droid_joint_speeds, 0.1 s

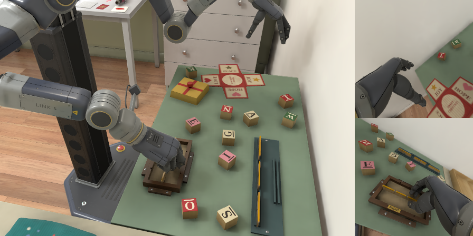R joints 103 65 -120 110 54 -33 19, 391 -300 31, 2 20 -98, 100 7 4, 16, tips 15 31 125, 24 63 125, 7 62 125, -10 40 64, -22 40 57. L joints 5 36 -2 97 3 -96 -2, 561 219 172, 0 0 -100, -100 0 0, 96, tips 15 12 123, 21 -106 124, 4 -106 125, -13 -107 122, -28 -104 102. Torso joints 597. Base. Camera 589 -789 626, -25 72 -65, 95 32 -1

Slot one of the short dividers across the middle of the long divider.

[-0.12, 0.25, 0.08, 0.14, 0.06, -0.01, 0.24, 0.83, 0.000, 0.000, 0.000, 0.000, 0.000, 0.000, 0.000, 0.000, 0.000, 0.000, -0.002, 0.018, 0.000, 0.000, 0.000, 0.00, -0.01, 0.00, 0.00, 0.00, 0.02, 0.00, 0.00, 0.000, 0.000, 0.000, 0.000, 0.000, 0.000, 0.000, 0.000, 0.000, 0.000, 0.000, 0.000, 0.000, 0.000, 0.000, 0.006, 0.000, 0.000, 0.00]
